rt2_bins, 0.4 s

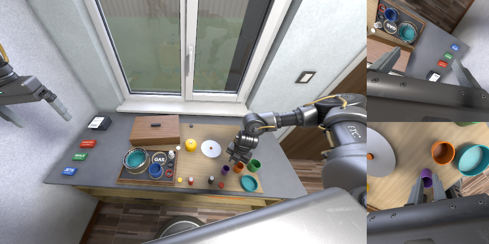R 378 -361 125, 0 0 -100, -78 -63 0, 20. L 470 330 521, 0 0 -100, 0 100 0, 110. Base. Camera 129 -18 777, 68 -15 -72, -22 -98 0

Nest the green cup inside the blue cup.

0 116 56 123 128 128 128 209 128 128 128 128 128 128 0 128 128 128
